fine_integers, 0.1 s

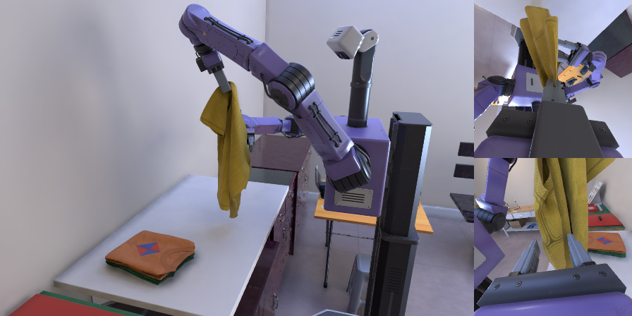R 424 72 277, -27 95 -14, 96 27 0, 56. L 452 160 491, -28 -39 -88, 41 -87 26, 3. Base. Camera 99 1202 610, 28 -91 -30, -96 -29 0
42388,7237,27697,-10919,-14427,-9464,5597,45181,15964,49079,27013,5252,-5111,272,0,0,0

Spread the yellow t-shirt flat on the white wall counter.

41854,8214,27383,-10934,-14414,-9477,5597,45173,15956,49087,27011,5239,-5117,303,-14,0,0
